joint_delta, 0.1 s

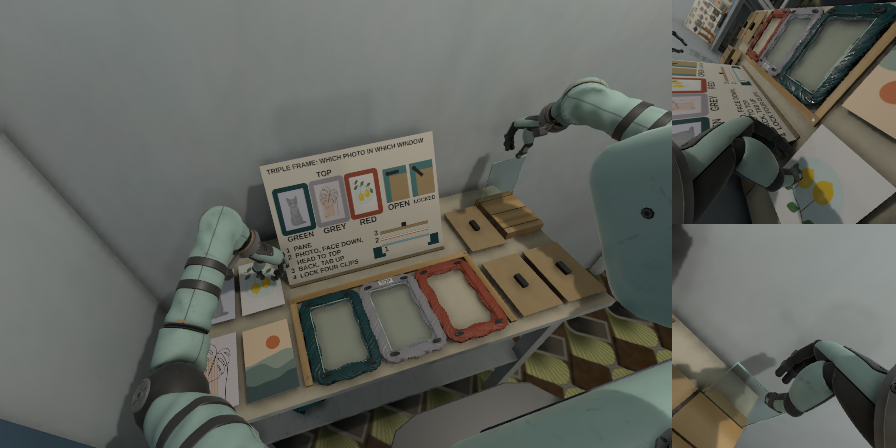R joints 65 71 -48 74 90 -67 38, 641 -411 185, 5 0 -100, 100 0 5, 23, tips 13 22 104, 18 57 105, 3 57 105. L joints 49 45 -25 76 108 -107 -34, 552 274 58, 10 24 -96, -3 97 24, 21, tips 12 -22 104, 18 -56 106, 4 -57 105. Torso joints 250. Base. Camera 82 198 659, 69 -14 -71, -27 -96 -7

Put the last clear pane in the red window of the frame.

R501499499502499499504501t500500500i500501500m500501500 L500500500500500500500501t500500500i500500500m500500500 B500500500
